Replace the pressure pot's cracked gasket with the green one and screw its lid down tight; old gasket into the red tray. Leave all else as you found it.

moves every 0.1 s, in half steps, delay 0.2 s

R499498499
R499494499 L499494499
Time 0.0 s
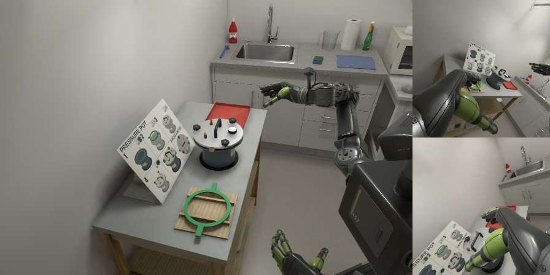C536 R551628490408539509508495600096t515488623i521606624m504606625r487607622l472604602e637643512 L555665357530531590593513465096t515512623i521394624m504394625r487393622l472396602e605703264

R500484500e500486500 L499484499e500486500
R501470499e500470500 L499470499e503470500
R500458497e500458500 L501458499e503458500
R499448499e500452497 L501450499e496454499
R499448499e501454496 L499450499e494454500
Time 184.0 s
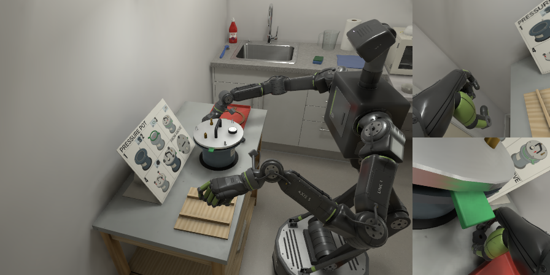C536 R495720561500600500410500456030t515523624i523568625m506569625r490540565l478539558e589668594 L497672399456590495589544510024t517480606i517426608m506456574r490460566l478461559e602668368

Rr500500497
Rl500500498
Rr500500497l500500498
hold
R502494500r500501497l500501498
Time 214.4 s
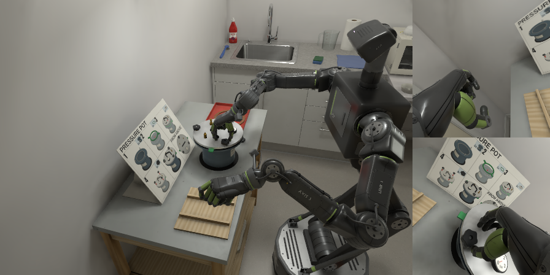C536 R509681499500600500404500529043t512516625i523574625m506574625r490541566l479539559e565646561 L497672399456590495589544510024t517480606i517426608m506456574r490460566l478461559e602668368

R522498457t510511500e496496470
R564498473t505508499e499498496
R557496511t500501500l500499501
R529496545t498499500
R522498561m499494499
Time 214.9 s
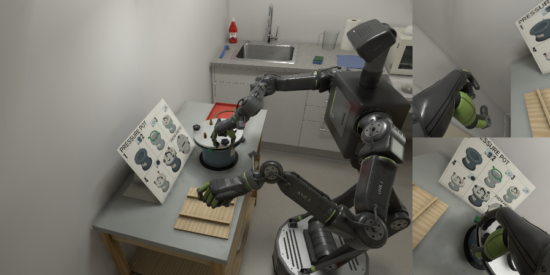C536 R513681487500600500404500528043t517519624i524576625m506576625r490541566l479540559e563645552 L496673398457590495589544510024t517480606i517426608m506456574r490460566l478461559e602668368

R522498557m498488498
R485500546i497492500m499489498
R445500529i497489499m499497499
R448498494i499496500m500501501
R474498462i500500499m500504501
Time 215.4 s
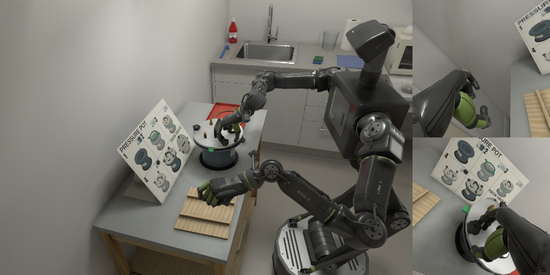C536 R515681499499600500404499528044t515518624i524579626m506575625r490540566l479539560e566646564 L497672399456590495589544510024t517480606i517426608m506456574r490460566l478461559e602668368

R482498449i501502500e489492447
R483498448t509506500e489486445
R522498457t509511500
R564498475
R559496511t500501500
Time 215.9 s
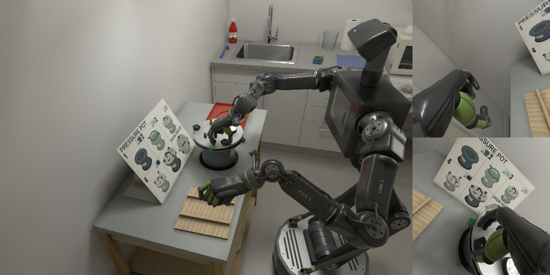C536 R507681491500600500404500528049t513512624i524576625m506577625r490540566l479539560e563644553 L497672399456590495589544510024t517480606i517426608m506456574r490460566l478461559e602668368

R527496542
R510498539t498499500m498494499
R508500519t499499500m498489498
Ri499497500m499488498
Ri498495500m499488498
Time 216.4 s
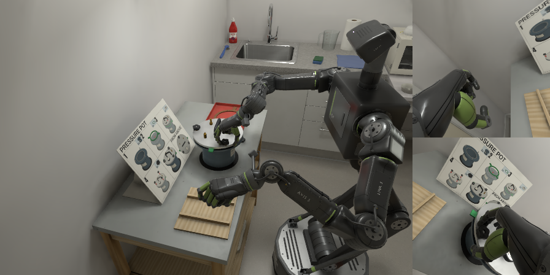C536 R515681492499600500404499528048t516518624i525579625m507584626r490540566l479539560e564646558 L496672399456590495589544510024t517480606i517426608m506456574r490460566l478461559e602668368

R511498504i498494500m499488498
R521498522m499487497
R524498540i498492500m500486497
R486500542i498488499m500488497
R445500529500500498500i498486499m500499500
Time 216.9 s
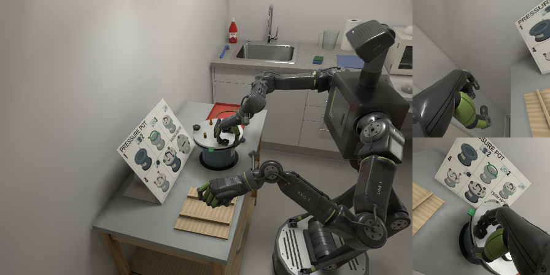C536 R516681494499600500404499529048t515518624i525583626m506579626r490540566l479539560e565646560 L496673399457590495589544510024t517480606i517426608m506456574r490460566l478461559e602668368

R448500494i500496499m500506502
R474500462i501503500m500509502e489492455
R482498449i501505500e490490449
R483498448t508506501e492494449
R522498457t509511500e496500470
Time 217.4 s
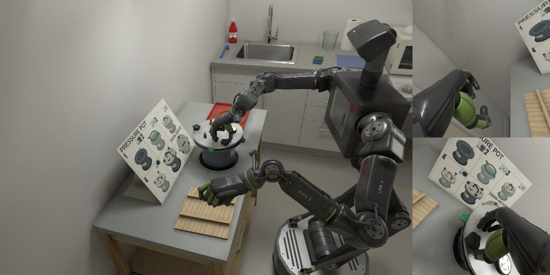C536 R508681497501600500404501529045t508512624i523572625m506573625r490540566l479539560e564646559 L497672399456590495589544510024t517480606i517426608m506456574r490460566l478461559e602668368

R564498475t504507500e499504496
R559494511t500501500
R529494545
R522498561m499493499
R522498557t499499500m498488498
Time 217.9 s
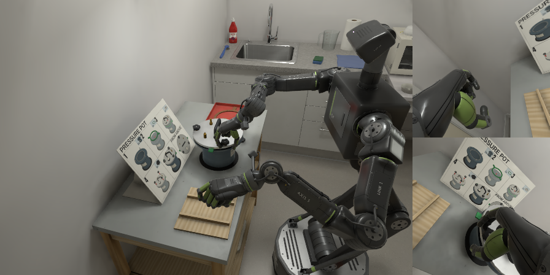C536 R515681489499600500404499528047t517519624i524576625m508585626r490540566l479539560e564646557 L496673398457590495589544510024t517480606i517426608m506456574r490460566l478461559e602668368

R485500546i498492500m499489498
R445500529i498489500m500497500
R448498494i499496500m500501501
R474498462i500500501m500504501
R484498448i500502500
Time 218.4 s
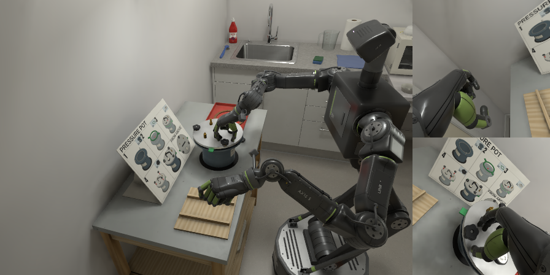C536 R511681500500600500404500528042t515518624i524576625m506573624r490540566l479539560e565646563 L497672399456590495589544510024t517480606i517426608m506456574r490460566l478461559e602668368

R485498448t508506500e489488445
R522498459t509511500
R564498475t504507500
R557496511t500501500
R527496546
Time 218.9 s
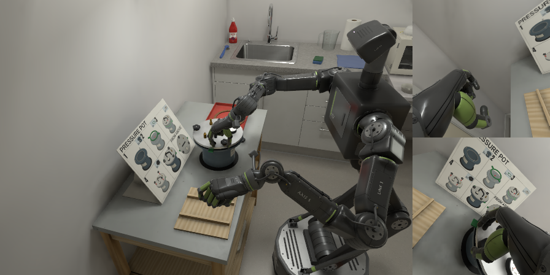C536 R509681488500600500404500529045t515517624i523576625m506577625r490540566l479539560e563645552 L496673398457590495589544510024t517480606i517426608m506456574r490460566l478461559e601669368

R522498561t498498500m498493499
R523498557m498488498
R485500546i498492500m499489498
R443500530i498489499m500497499e500492502
R448498494i500495500m500501500e493488475
